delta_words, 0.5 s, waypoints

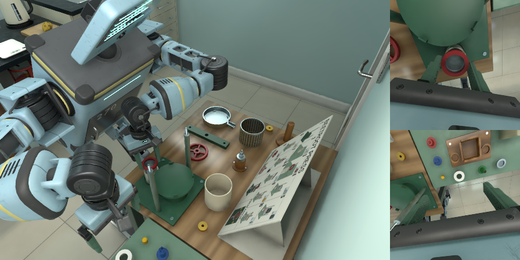R -194 585 293, 0 100 0, -58 0 -82, 110. L -175 716 589, 7 99 -13, -88 0 -48, 53. Base. Camera 1578, -2 69 72, 100 3 0

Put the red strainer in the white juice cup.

R right 0 L right 1 down 5 near 3 tipaway 0 close 6 B500500500
